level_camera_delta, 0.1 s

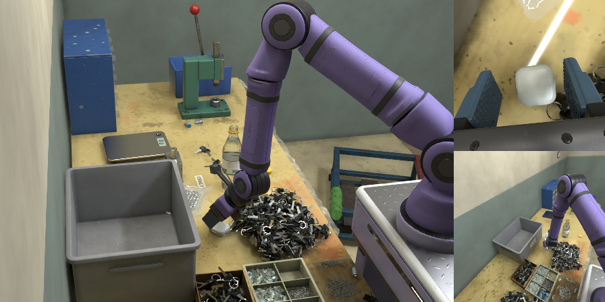R 5 1003 1417, -45 82 36, 62 -1 78, 66. Camera 1060, 2 49 87, 100 -3 0

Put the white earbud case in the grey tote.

R500518503
